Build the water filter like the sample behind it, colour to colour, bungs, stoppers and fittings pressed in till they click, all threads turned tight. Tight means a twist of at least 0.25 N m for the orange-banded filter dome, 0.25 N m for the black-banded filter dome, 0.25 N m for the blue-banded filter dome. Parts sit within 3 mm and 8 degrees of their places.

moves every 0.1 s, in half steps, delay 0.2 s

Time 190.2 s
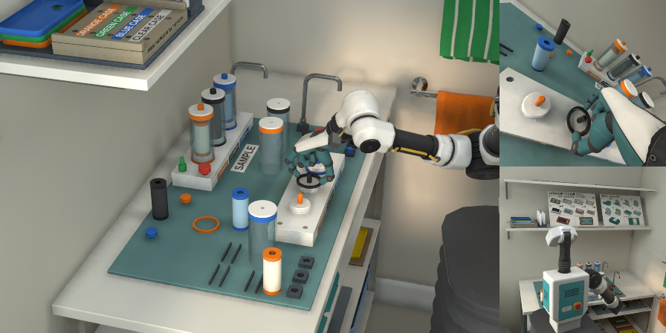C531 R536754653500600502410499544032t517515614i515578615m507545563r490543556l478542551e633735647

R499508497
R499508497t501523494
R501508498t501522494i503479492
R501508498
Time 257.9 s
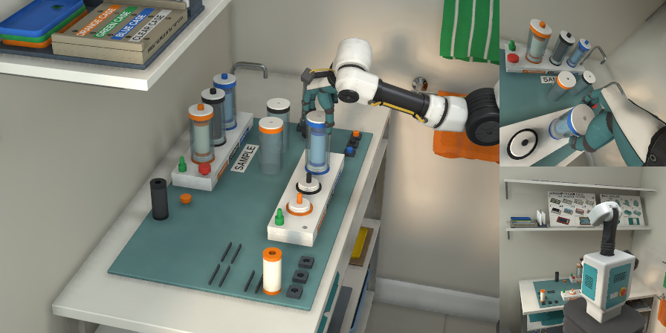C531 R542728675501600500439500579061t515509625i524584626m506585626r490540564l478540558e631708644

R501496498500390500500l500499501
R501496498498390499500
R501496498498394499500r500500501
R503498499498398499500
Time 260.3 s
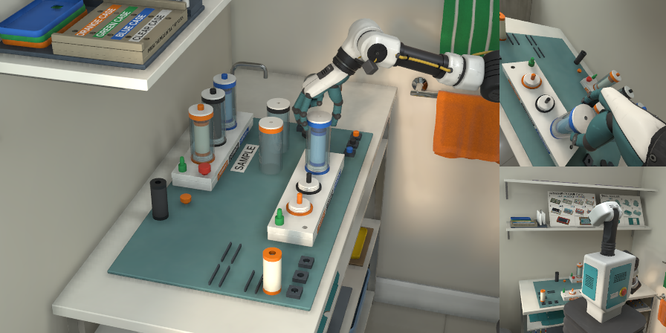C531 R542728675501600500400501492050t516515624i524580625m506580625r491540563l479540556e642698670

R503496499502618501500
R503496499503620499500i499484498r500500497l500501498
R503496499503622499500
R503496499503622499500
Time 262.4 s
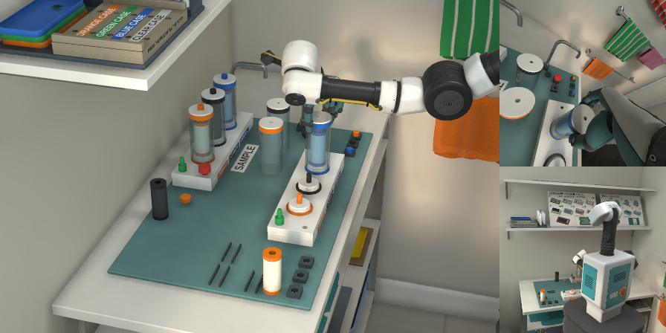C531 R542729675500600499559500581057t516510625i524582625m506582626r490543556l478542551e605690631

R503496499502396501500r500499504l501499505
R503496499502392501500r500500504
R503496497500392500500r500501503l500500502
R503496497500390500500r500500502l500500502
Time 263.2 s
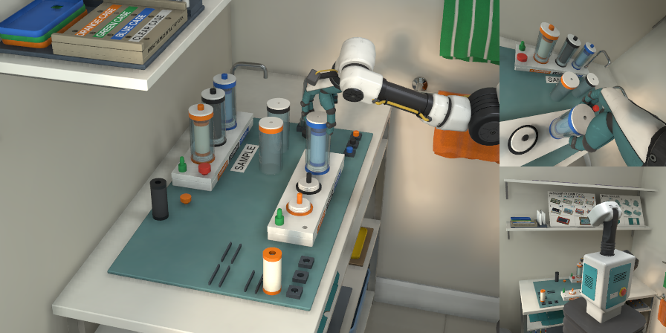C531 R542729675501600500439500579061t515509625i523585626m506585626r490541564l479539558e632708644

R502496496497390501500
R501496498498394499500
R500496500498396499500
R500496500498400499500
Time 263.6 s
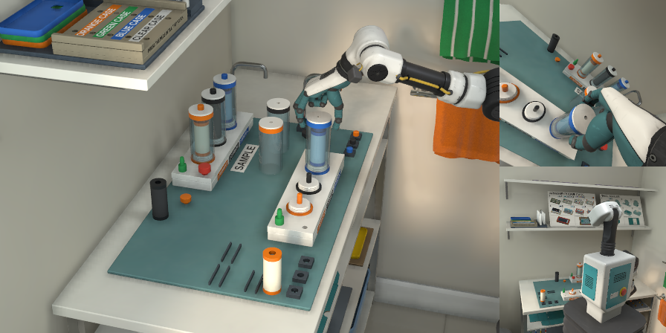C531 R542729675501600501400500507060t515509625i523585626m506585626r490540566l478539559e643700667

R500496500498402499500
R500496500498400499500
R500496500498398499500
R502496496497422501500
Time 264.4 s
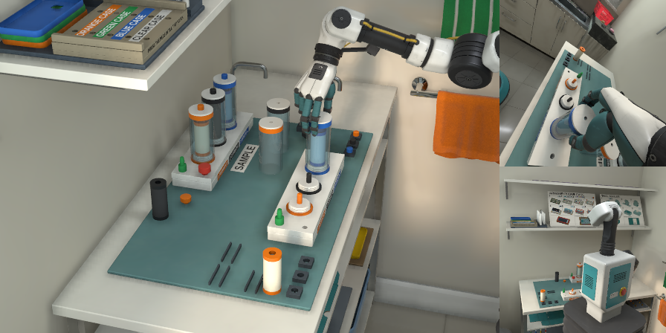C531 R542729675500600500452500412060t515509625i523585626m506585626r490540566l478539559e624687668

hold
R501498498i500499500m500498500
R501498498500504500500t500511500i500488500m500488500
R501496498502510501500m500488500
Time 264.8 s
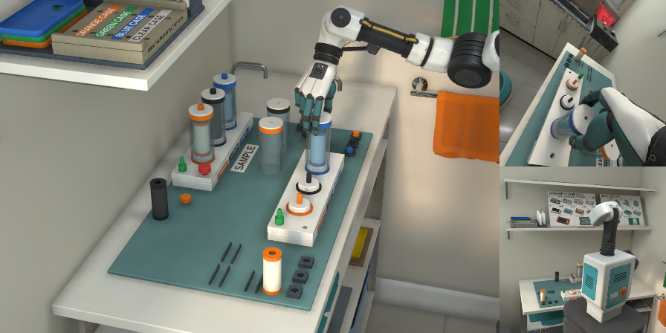C531 R542728675500600500452500412060t515509625i523585626m506585626r490540566l478539559e624687668

R503496497502538501500t500511500i500488500m500488500
R504496500502568501500t501508499i499498499m500497498r500500499l501500499
R506496501500590500500t502520497i499494499m499493497r500500497l501500497
R504498500500598500500t503529494i498489498m499488496
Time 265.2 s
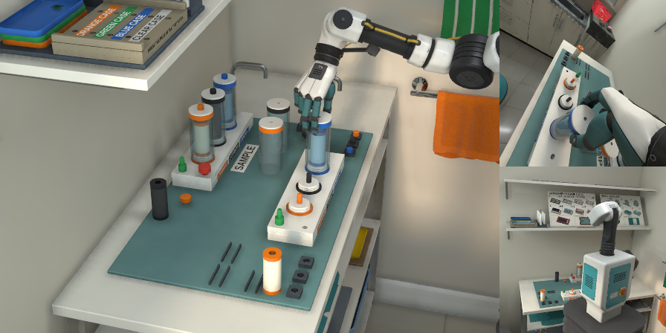C531 R541729674500600500438500422052t515511625i524578626m507578627r490540566l478539559e631690671

R503496497500602500500t503526494i499487498m499486496r500500497
R502496496502602501500t503527494i499483497m500482495r500500497l501500498
R502496496502604501500l501501498
R501496498502608501500r500500497l500501498
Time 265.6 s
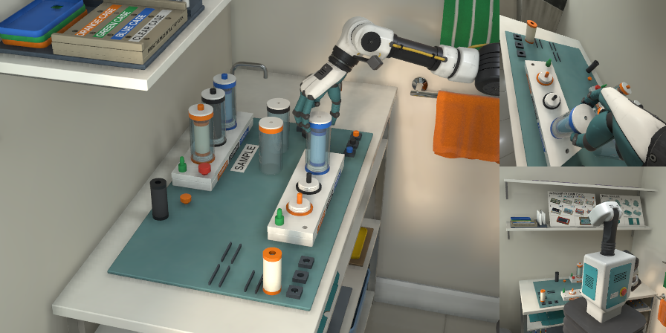C531 R542729675501600500403501476050t515515624i524581626m506580626r490540563l479539557e642698670

R503496499502612501500m500484496r500500497l500500498
R503494497502618501500
R503494497500620500500t502528494m499484496r500501497l500501498
R502496496501622498500
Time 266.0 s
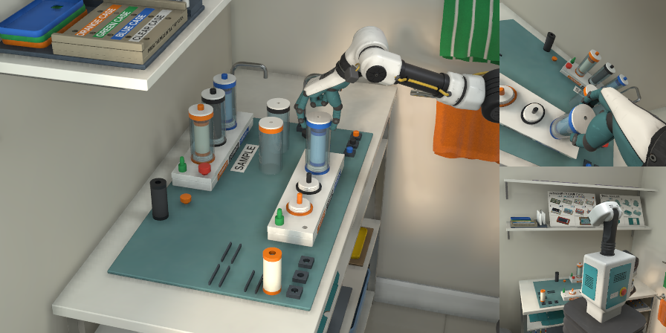C531 R542729675500600500413500549050t516514625i525580625m507579625r490540559l479540554e637708652

R503496499503622499500
R503496497503622499500r499501499l500501499
R503496497503620499500
R501496498501618498500
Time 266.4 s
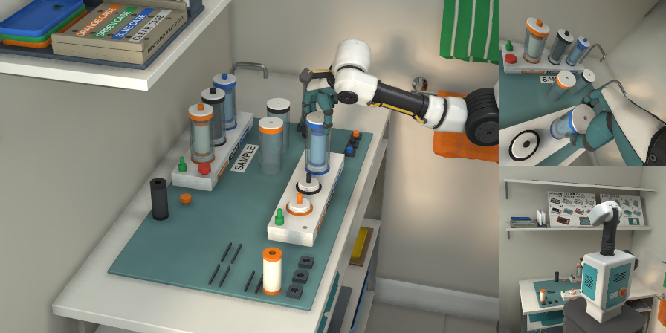C531 R542729675500600499477501597050t516514625i524579625m506579625r490541557l479541552e621704635

R501494498501610498500i498485498m500485496r500502499l500500499
R503494497502582501500
R503494497502552501500
R503494497500524500500
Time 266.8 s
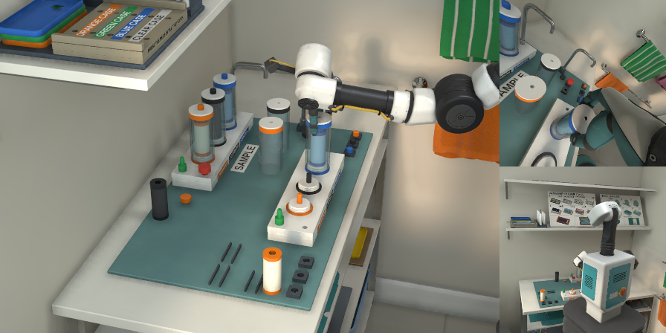C531 R542729675501600500551500586050t515514625i524579625m506579626r490542556l478542551e604689631

hold
hold
hold
hold
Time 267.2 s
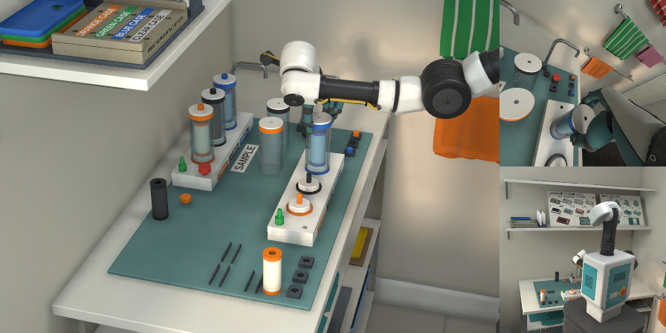C531 R542729675501600500564500576050t515514625i524579625m506579626r490543556l478542551e602686631

R503494499
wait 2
Rt502516498i499492499m500491498
R503494499502498501500t500502500i500499500m500499500
R503494499502494501500t500498500i500502500m500502500
R503494497500486500500t500497500i500504500m500504500
R502494496500460500500t500495500i500506500m500506500r500499502l500499501
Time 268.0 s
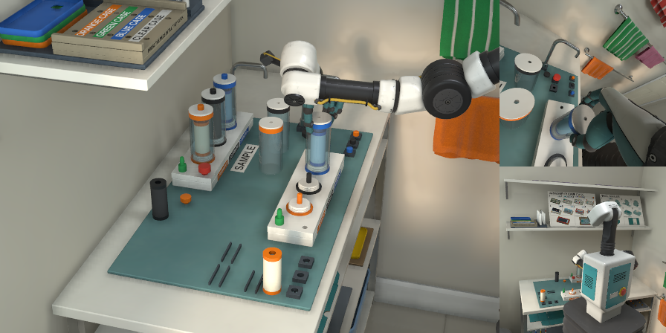C531 R542729675500600500563500578053t515512625i524580626m506580626r490543556l478542551e603687631

R502496496500432500500t500496500r500498504l500499504
R503498497500408500500t500499500i500501500m500502500r500499503l500499503
R504496500500398500500r500499506l501499505
R504496500500392500500r500499505
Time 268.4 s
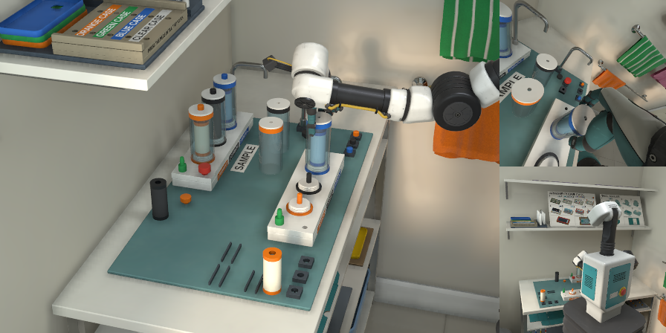C531 R542729675500600500527500596063t515507625i524585626m506585626r490541559l478540554e612697632

R503496499500390500500r500500504l500500503
R502496496500390500500r500500502l500500502
R502496496500392500500r500500502l500500502
R502496496500392500500
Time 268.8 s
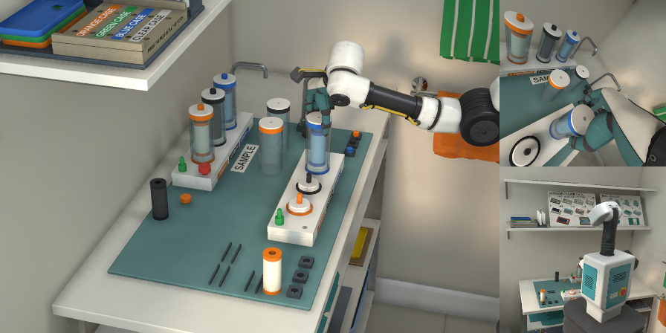C531 R542729675501600500455501589061t515509625i524584625m506585626r490541564l478540557e628707640

R503496499500392500500
R503496499499392502500
R502498496497392501500l501499501
R502498496498392499500r500500501
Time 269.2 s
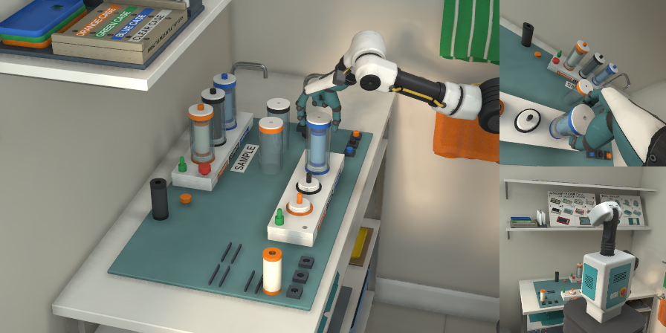C531 R542729675501600501406500535061t515509625i524584625m506585626r490541565l478540559e640706658

R501496498498396499500
R500494500498400499500
R500496500498400499500
R500496500498400499500
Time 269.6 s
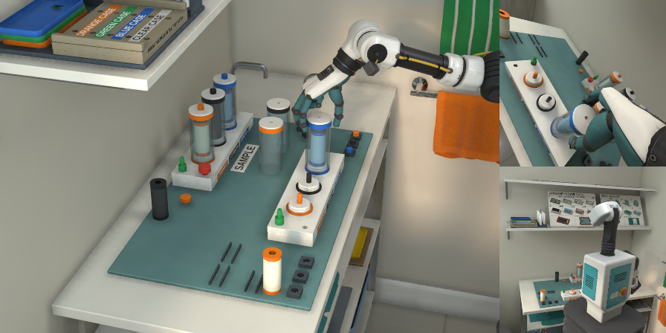C531 R542729675501600501407501464061t515509625i524584626m506585626r490541566l479539560e641696672

R500496500498398499500
R501494498497422501500
R502494496497458501500
R503496497
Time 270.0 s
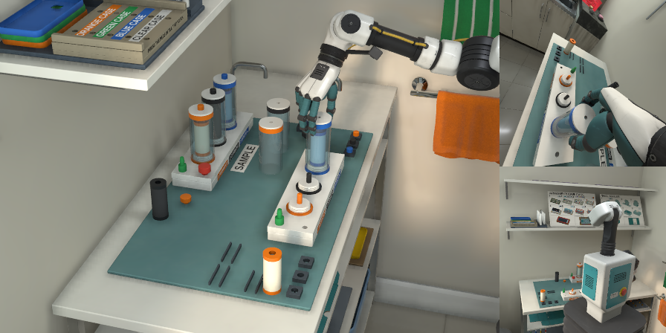C531 R542729675500600500447500415061t515509625i524584626m506585626r490541566l479539560e626688669

hold
hold
hold
hold
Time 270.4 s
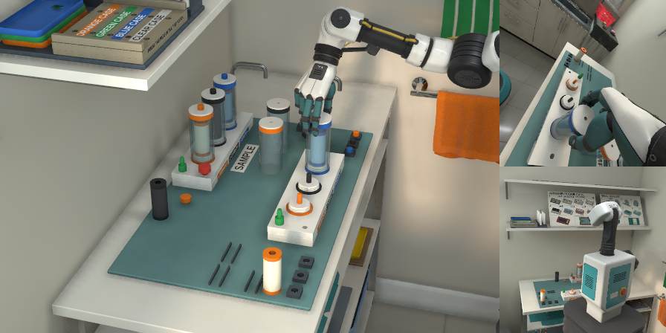C531 R542729675500600500452500412061t515509625i524584626m506585626r490541566l479539560e624687668

R501498498
hold
hold
hold
R503496499500504500500t500506500i500493500m500492500
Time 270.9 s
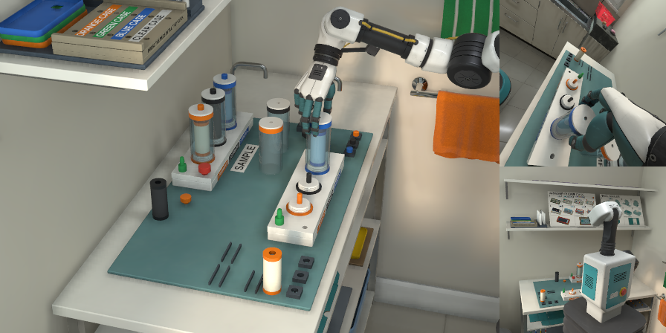C531 R542729675500600500451500413061t515509625i524584626m506585626r490541566l479539560e624687668

R503496499500512500500t500511500i500488500m500487500
R503496499502538501500t499511500i500488500m500487500
R503496499502568501500t500503500i499499500m500497499
R504498500500588500500t501515498i498496499m499494497r500500498l500501498
R504498500500598500500t502526495i498491498m499489496r500500497l501500497
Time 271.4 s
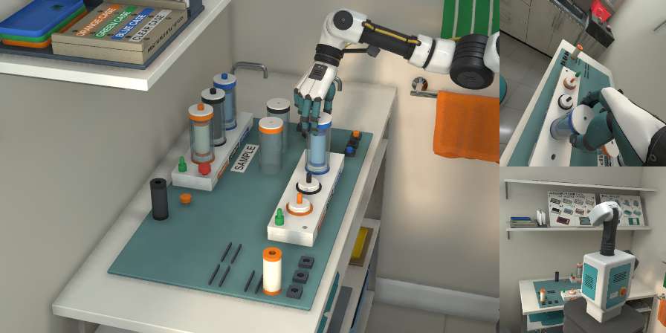C531 R541729674500600500437500422052t515511625i525578626m507579627r490541566l479539560e631691671

R503496499500602500500t503528494i499487498m499486496
R502496496502600501500t502527494i499483497m500483495r500500497l501500497
R502496496502602501500m500482495r500500497
R501496498502608501500l500500497
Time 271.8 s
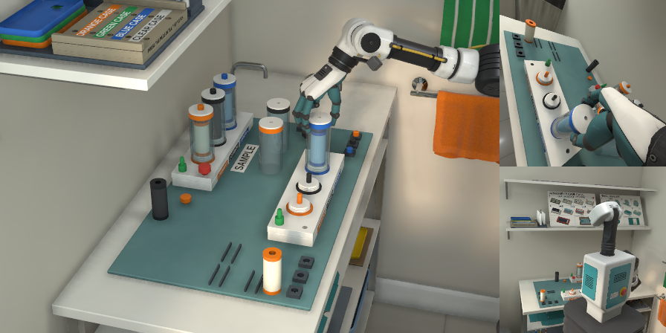C531 R542729675501600500403501477050t516515624i524580626m506580626r490540564l479539557e642698670

R501496498502612501500t502527494m500483496r500500497l500500498
R503496499502618501500
R503496499500620500500i497485498r500500497l500501498
R503496499501622498500
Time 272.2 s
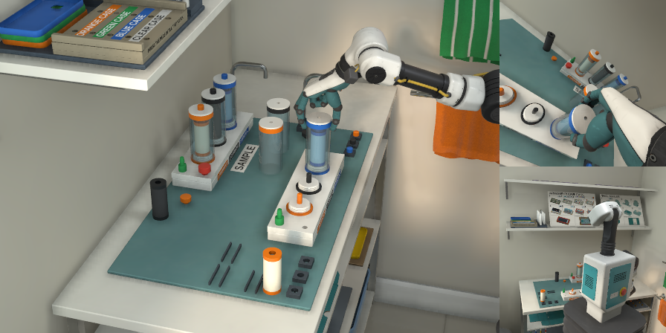C531 R542729675500600500413500549050t515514624i525579625m506579625r490540560l479539554e637708651

R503496499503622499500
R503496497503620499500r499501498l500501499
R503496497503620499500
R503496497501616498500
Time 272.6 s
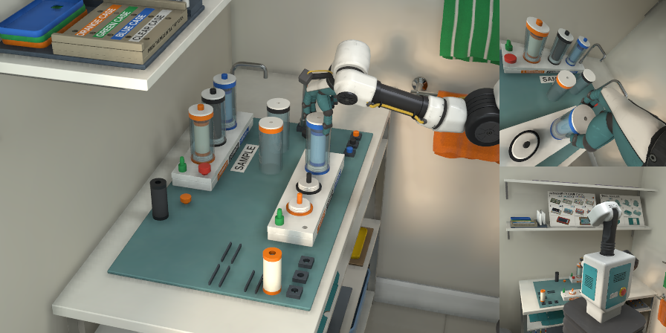C531 R542730675500600499478501597050t515513624i524578626m506579626r490540558l479540552e621704635

R503496497500608500500t503529494m499485496r500502499l500501499
R503496497500582500500
R503494497502552501500
R503494497500524500500
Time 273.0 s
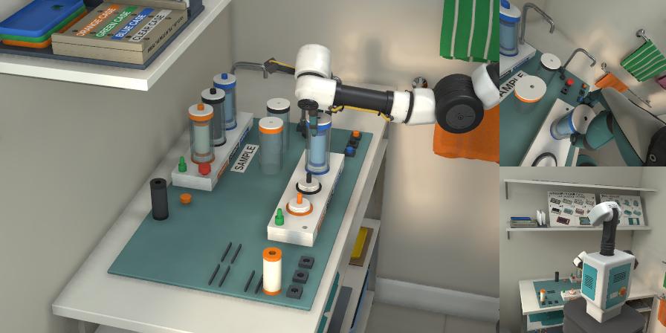C531 R542730675500600500552500586050t515514624i524578626m506579626r490542556l478541551e605689631

hold
hold
Rt501523496i499488498m501488497
R501496498502496501500t500509499i500495499m500495499
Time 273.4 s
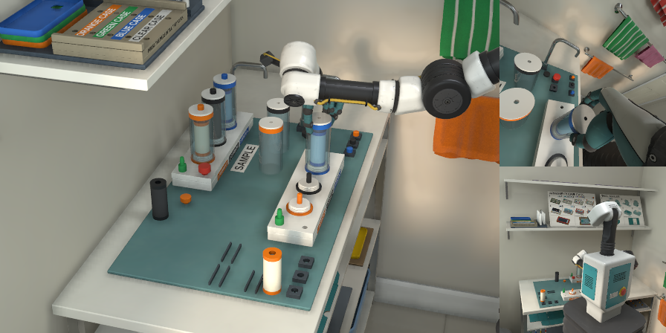C531 R542730675500600500565500576050t516514624i524579626m505579626r490543556l478542551e602686631

R501496498502492501500t500499500i500501500m500501500
R502496496500486500500t500497500i500503500m499503500
R503496499500460500500t500495500i500505500m500505500
R503496499500432500500t499495500i500505500m500505500r500499504l500499501
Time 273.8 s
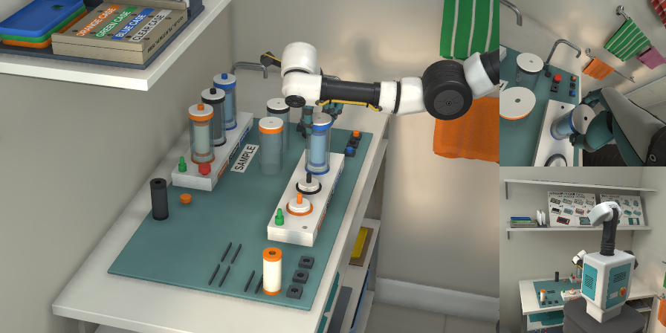C531 R542730675500600500561500579054t516512625i524581626m505581626r490543556l478542551e603688631

R503498497500410500500t499498500i500503500m501503500l501498505
R503496497500398500500m501501500r500497504l500498504
R504496500500394500500m501499500r500499505l501498504
R504496500502392501500i500499500r500499505l500499505
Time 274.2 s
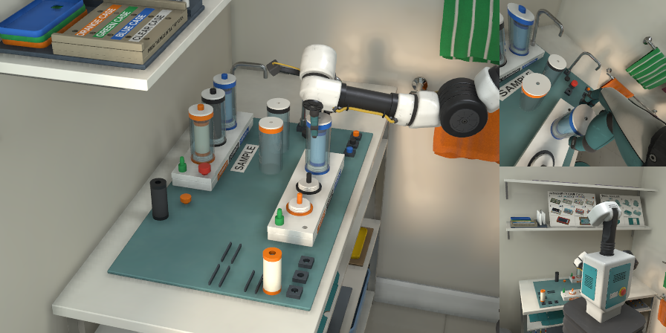C531 R541730674500600499510501600062t516508625i524585626m506585626r490541560l478540554e616701633

R503496499502394501500
R502496496500394500500t500501500
R501496498500392500500r500500502
R502496496500392500500r500500501
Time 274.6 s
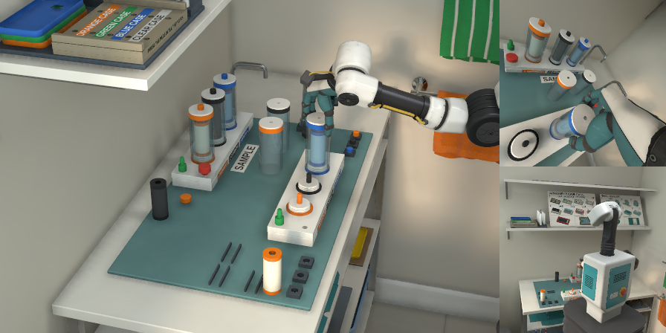C531 R542730675501600500440500580061t515509624i524584626m506584626r490540565l478539559e632708643

R502496496498392499500
R501496498498390499500
R501496498498392499500
R503496499497396501500
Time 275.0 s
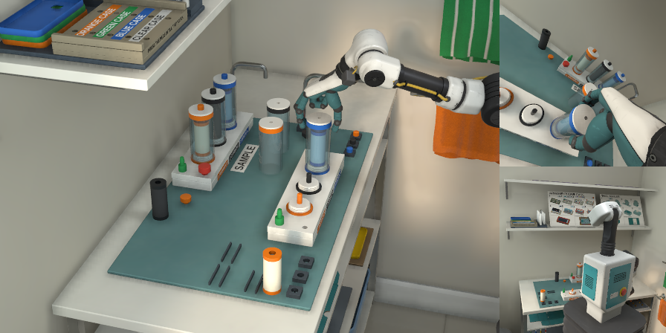C531 R542730675501600501402501518060t516509624i524584626m506584626r490540566l478539559e642704662

R500496500497400501500
R500496500498402499500
R500496500498400499500
R500496500498400499500
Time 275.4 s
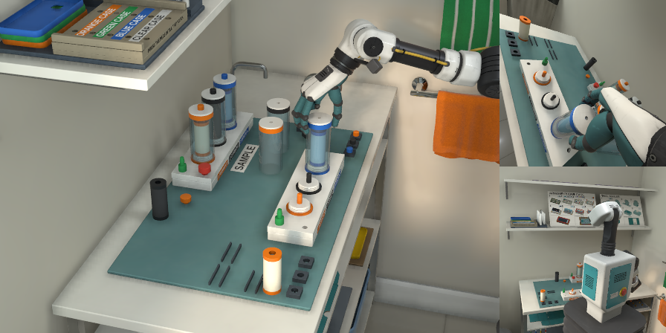C531 R542730675501600501413501450060t516509624i524584626m506584626r490540566l478539559e638694672

R501494498497422501500
R502494496499458502500
hold
hold
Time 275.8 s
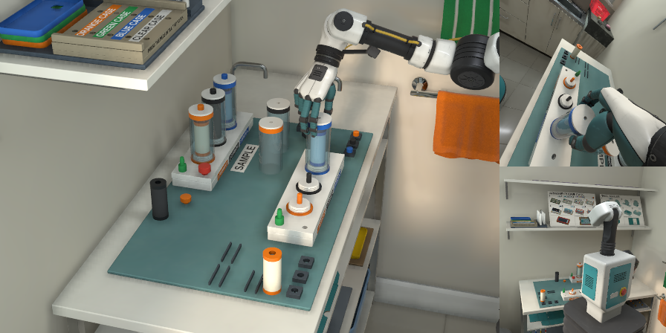C531 R541730675500600500450500414060t516509624i524584626m506584626r490540566l478539559e625688668

hold
hold
Rt499501500i500499500m500498500
R502496496501504498500t499512500i500488500m500487500
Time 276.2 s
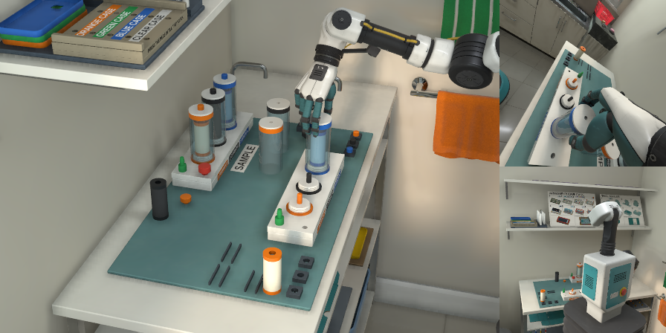C531 R542729675500600500450500413060t516509624i524584626m506584626r490540566l478539559e625688668

R502496496501512498500
R503496497500538500500t500511500i500488500m500491500
R504498500500568500500t502510499i499498499m500497498r500500499l501500499
R504498500500590500500t503521497i498494499m499492497r500500497l501501498
R504498500502598501500t504530493i498489497m499487495l501501497
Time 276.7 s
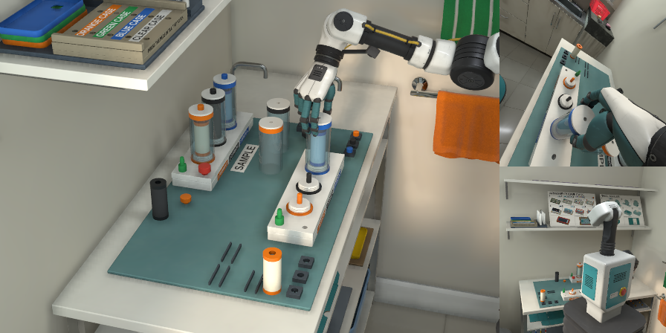C531 R541729674501600500436500423052t514511625i525578626m507578627r490540566l478539559e631691671

R503496497501602503500t503527494i498487498r500500497
R502496496501604503500t503528494i498484497m500483495r500500497l501500498
R500496496500606500500r500500497l500500498
R502496496500612500500r500500497l500500498
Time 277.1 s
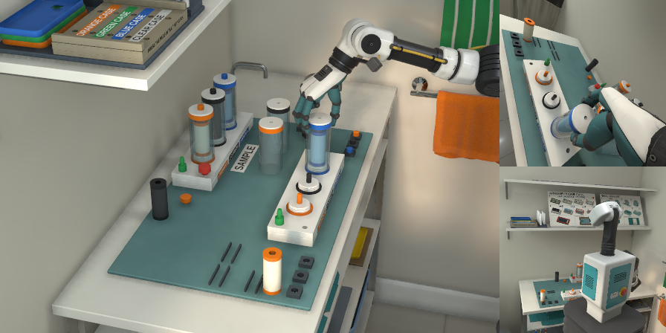C531 R542730675501600500402501479050t515515624i524580625m506580626r490540563l479540557e643699669

R501496498502612501500
R501496498502610501500t502528494r500501497l500501498
R502494496503598499500
R502494496503572499500
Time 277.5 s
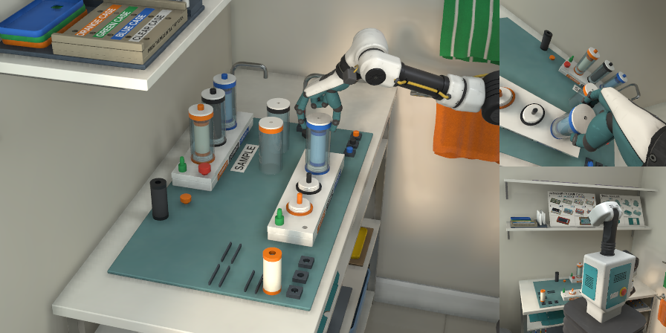C531 R542730675500600499414501551050t515514624i524580625m506579625r490540560l479540554e637708651

R501494498503548499500i499484498r500501498l500501498
R503494499502534501500
R503494499502532501500
R501494498500534500500r499501499
